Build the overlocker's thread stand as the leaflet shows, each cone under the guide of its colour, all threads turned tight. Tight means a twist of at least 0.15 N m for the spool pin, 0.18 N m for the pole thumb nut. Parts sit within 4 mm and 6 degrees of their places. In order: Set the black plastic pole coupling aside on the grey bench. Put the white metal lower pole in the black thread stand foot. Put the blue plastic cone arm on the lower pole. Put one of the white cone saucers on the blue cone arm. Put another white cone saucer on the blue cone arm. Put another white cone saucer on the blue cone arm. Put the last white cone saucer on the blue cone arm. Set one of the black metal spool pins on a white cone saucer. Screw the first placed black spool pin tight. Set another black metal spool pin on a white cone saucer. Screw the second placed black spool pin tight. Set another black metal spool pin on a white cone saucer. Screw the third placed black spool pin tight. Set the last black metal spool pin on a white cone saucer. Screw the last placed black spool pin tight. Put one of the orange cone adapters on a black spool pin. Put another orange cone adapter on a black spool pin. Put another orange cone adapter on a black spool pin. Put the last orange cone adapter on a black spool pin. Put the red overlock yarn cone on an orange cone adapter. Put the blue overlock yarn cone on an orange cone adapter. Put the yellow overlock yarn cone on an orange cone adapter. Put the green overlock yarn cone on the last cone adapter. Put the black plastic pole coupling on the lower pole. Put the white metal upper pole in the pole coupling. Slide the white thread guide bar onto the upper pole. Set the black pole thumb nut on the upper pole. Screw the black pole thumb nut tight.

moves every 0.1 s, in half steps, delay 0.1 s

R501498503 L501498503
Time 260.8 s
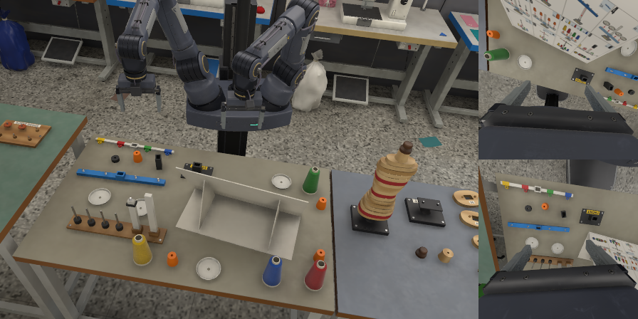C545 R429695504500600500600500508110e436618580 L515697491500600500400500493110e560622553

R501492503 L501494503
R501480503e500482500 L501480503e500482500
R504462501e501464498 L504462501e500464500
R503454503e500456500 L504454501e500456500
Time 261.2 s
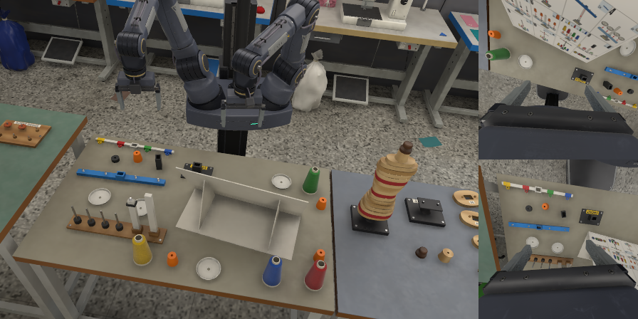C545 R429692504500600500600500508110e436616580 L515694491500600500400500493110e560620553

R504452501e500458500 L501454503e500458500
R501462503e499460497 L501462503e501462498
R501474503e500468496 L501474503e499468497
R501490503
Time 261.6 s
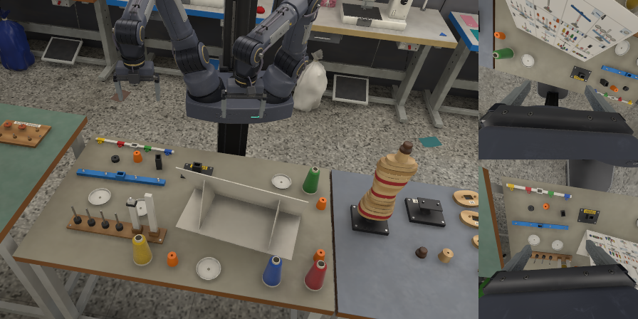C545 R429683505500600500600500507110e436607580 L515685491500600500400500493110e560611553

hold
hold
hold
hold
B502499496
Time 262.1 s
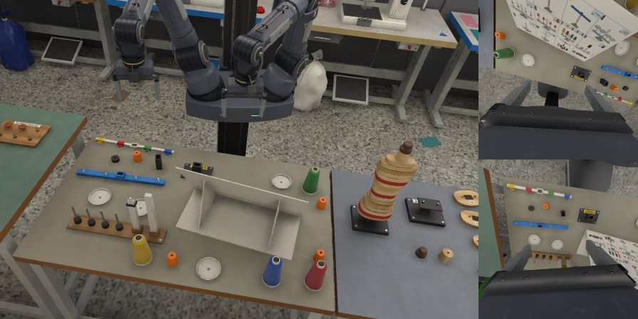C545 R429683505500600500600500508110e436605580 L515685491500600500400500492110e560609553

B510495483
B521489465
B530483450
B533481445
